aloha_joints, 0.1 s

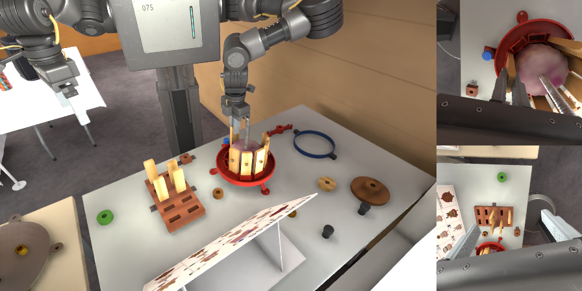R joints 135 36 -127 119 -67 27 -135, 459 -280 380, 0 0 -100, -84 -54 0, 110. L joints 97 21 -117 132 -67 -11 126, 365 165 160, 0 0 -100, 95 31 0, 11. Torso joints 786. Base. Camera 1011 -44 669, -74 16 -65, 24 97 -3
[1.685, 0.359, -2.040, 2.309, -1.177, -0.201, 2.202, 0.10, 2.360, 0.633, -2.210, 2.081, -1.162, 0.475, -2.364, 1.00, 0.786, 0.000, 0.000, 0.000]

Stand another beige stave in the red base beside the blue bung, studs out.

[1.668, 0.354, -2.063, 2.292, -1.159, -0.225, 2.186, 0.00, 2.361, 0.632, -2.210, 2.081, -1.163, 0.476, -2.364, 1.00, 0.786, 0.000, 0.000, 0.000]
